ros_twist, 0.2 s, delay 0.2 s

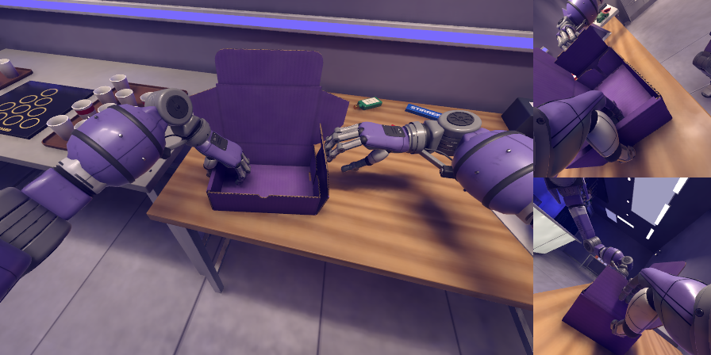R 544 -164 103, 6 64 -77, 3 77 64, 41, tips 16 22 124, 21 77 125, 4 79 125, -12 84 122. L 566 105 22, 10 11 -99, 4 99 11, 47, tips 15 -16 125, 21 -78 125, 4 -78 125, -13 -78 121. Base. Head 0 49. Camera 179 0 473, 65 0 -76, 0 -100 0

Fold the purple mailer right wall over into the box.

right_twist: {linear: {x: 0.033, y: 0.085, z: -0.027}, angular: {x: -0.11, y: 0.00, z: -0.01}}
right_gripper: {position: 0.058}
right_thumb: {thumb_x: 0.000, thumb_y: 0.000, thumb_z: 0.000}
right_index: {index_x: 0.000, index_y: 0.000, index_z: 0.000}
right_middle: {middle_x: -0.005, middle_y: -0.009, middle_z: -0.002}
right_ring: {ring_x: 0.000, ring_y: 0.000, ring_z: 0.000}
left_twist: {linear: {x: 0.000, y: 0.000, z: 0.000}, angular: {x: 0.00, y: 0.00, z: 0.00}}
left_gripper: {position: 0.053}
left_thumb: {thumb_x: 0.000, thumb_y: 0.000, thumb_z: 0.000}
left_index: {index_x: 0.000, index_y: 0.000, index_z: 0.000}
left_middle: {middle_x: 0.000, middle_y: 0.000, middle_z: 0.000}
left_ring: {ring_x: 0.000, ring_y: 0.000, ring_z: 0.000}
cmd_vel: {linear: {x: 0.000, y: 0.000}, angular: {z: 0.00}}
head: {pan: 0.00, tilt: 0.00}
